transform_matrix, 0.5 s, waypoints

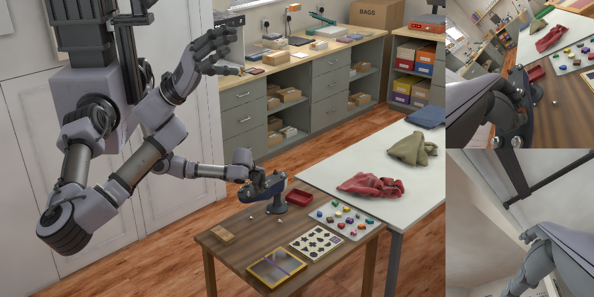R 451 -341 972, 96 26 11, 2 -44 90, 96, tips 15 -12 123, 26 105 124, 5 106 125, -16 106 122, -40 102 103. L 456 341 190, 1 -1 -100, -39 -92 0, 9, tips 14 -34 124, 21 -58 125, 5 -58 125, -12 -42 56, -28 -40 51. Base. Camera 556 -1279 1232, -13 88 -46, 99 11 -7
right matrix: -0.282 0.017 0.959 0.451 0.857 -0.445 0.260 -0.341 0.431 0.896 0.111 0.972; gripper: 0.096; thumb: 0.015 -0.012 0.123; index: 0.026 0.105 0.124; middle: 0.005 0.106 0.125; ring: -0.016 0.106 0.122; little: -0.040 0.102 0.103
left matrix: 0.923 -0.385 0.008 0.456 -0.385 -0.923 -0.006 0.341 0.010 0.003 -1.000 0.190; gripper: 0.009; thumb: 0.014 -0.034 0.124; index: 0.021 -0.058 0.125; middle: 0.005 -0.058 0.125; ring: -0.012 -0.042 0.056; little: -0.028 -0.040 0.051
base: 0.000 0.000 0.000

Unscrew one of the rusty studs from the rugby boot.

right matrix: -0.283 0.018 0.959 0.451 0.857 -0.445 0.261 -0.341 0.431 0.895 0.110 0.972
left matrix: 0.764 0.646 0.001 0.456 0.646 -0.764 0.002 0.344 0.002 -0.001 -1.000 0.190; gripper: 0.000; thumb: 0.019 -0.059 0.114; index: 0.020 -0.048 0.120; middle: 0.005 -0.046 0.120; ring: -0.012 -0.043 0.056; little: -0.027 -0.040 0.051
